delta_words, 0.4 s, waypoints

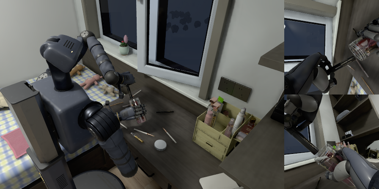R -10 749 920, 73 28 63, 62 -66 -43, 36, tips 15 21 125, 20 81 127, 5 63 125, -13 79 122, -28 83 109. L -96 632 1006, -21 72 66, -91 9 -39, 4, tips 18 -33 106, 18 -59 108, 7 -45 63, -10 -43 56, -22 -42 51. Base. Camera 880, 0 57 82, 100 0 0

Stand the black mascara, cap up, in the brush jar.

R right 0 tipaway 0 close 15t500532492i500490500m500489496r500500499l501493501 L right 6 down 14 near 10 tipaway 1 close 4t500492496i502510495m500500500r500501500l501500500 B500500500
